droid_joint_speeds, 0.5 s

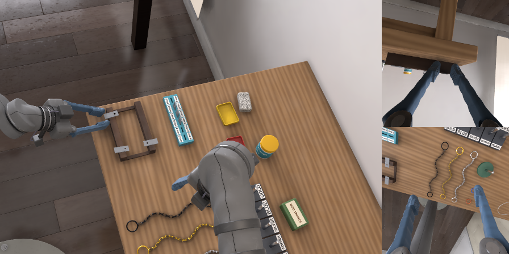R joints 93 55 -86 108 133 -118 94, 497 -272 237, 0 0 -100, 0 -100 0, 124. L joints 38 48 -78 117 8 -56 -94, 543 113 25, 77 -34 -53, 40 92 0, 24. Camera 177 -327 1211, 41 19 -89, 69 -71 16

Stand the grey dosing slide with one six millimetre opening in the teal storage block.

[0.00, 0.00, 0.00, 0.00, 0.00, 0.00, 0.00, 0.00, 0.01, 0.01, 0.01, 0.02, 0.03, -0.01, 0.01, 0.92]
